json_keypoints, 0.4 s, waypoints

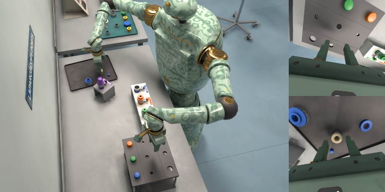R 407 -377 54, 0 2 -100, -51 -86 -2, 47. L 538 362 231, 0 0 -100, -23 -97 0, 40. Base. Camera 920 810 1254, -38 -52 -76, -80 59 0
{"right": {"points": [406.5, -379.3, 173.7, 424.0, -348.7, 54.2, 389.9, -406.3, 53.2]}, "left": {"points": [538.5, 361.5, 351.3, 531.3, 333.0, 231.2, 545.0, 391.1, 231.4]}, "base": [0.0, 0.0, 0.000]}

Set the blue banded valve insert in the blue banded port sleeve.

{"right": {"points": [406.8, -379.0, 152.2, 424.4, -348.4, 32.8, 390.3, -405.9, 31.7]}, "left": {"points": [538.7, 361.7, 351.1, 531.5, 333.2, 231.0, 545.2, 391.3, 231.2]}}
